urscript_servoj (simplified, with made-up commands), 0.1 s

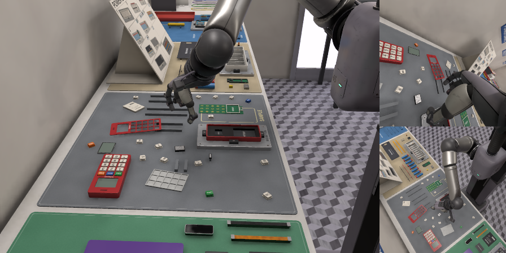R joints 130 -6 52 92 105 78 -49, 480 56 92, 0 0 -100, 65 -76 -1, 39, tips 13 3 99, 13 73 98, 5 37 63, -9 34 56. Torso joints 726. Base. Camera 417 764 473, 5 -86 -50, -100 -6 -1
servoj([2.2684, -0.0997, 0.8991, 1.5999, 1.8369, 1.3641, -0.8626])
rq_move(132)
set_thumb([0.013, 0.003, 0.099])
set_index([0.013, 0.073, 0.098])
set_middle([0.005, 0.037, 0.063])
set_ring([-0.009, 0.034, 0.056])
set_torso([0.726])
set_base([0.000, 0.000, 0.0000])

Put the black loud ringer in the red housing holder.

servoj([2.1279, -0.2219, 0.8391, 1.4034, 1.9643, 1.4772, -0.6288])
rq_move(161)
set_thumb([0.013, 0.011, 0.094])
set_index([0.013, 0.071, 0.097])
